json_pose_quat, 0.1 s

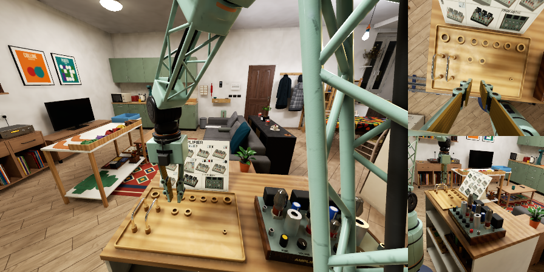R 540 163 1072, -1 -3 -100, -39 -92 3, 26. Base. Head -17 20. Camera 69 183 1485, 90 -27 -34, -29 -96 0
{"arm": {"position": [0.540, 0.163, 1.072], "rotation": [0.015, 0.979, -0.202, 0.000], "gripper": 0.026}, "base": [0.000, 0.000, 0.000], "head": [-0.290, 0.350]}

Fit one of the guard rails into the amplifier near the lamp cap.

{"arm": {"position": [0.567, 0.214, 1.071], "rotation": [0.002, 0.980, -0.197, 0.002]}}
